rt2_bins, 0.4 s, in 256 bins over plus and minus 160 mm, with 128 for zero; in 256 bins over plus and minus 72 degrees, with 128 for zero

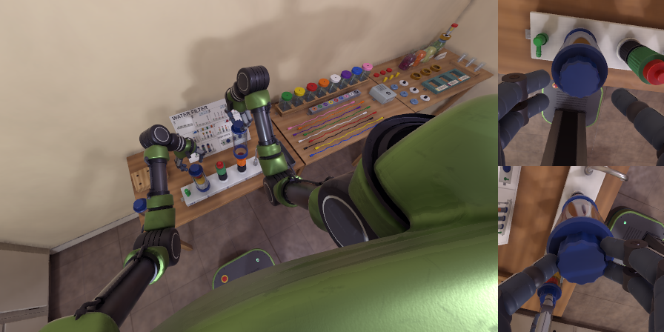R 591 -236 429, -3 0 -100, -90 -44 2, 35, tips 0 -27 144, 12 25 146, -12 25 146. L 590 -3 290, 0 0 -100, 4 -100 0, 54, tips 0 36 145, 12 -35 147, -12 -36 147. Base. Camera 95 -31 1009, 45 -23 -87, -45 -89 0

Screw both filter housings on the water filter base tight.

0 128 128 102 128 128 128 215 128 128 128 128 128 128 128 128 128 128 128 110 128 128 128 145 128 128 128 128 128 128 128 128 128 128 128 128
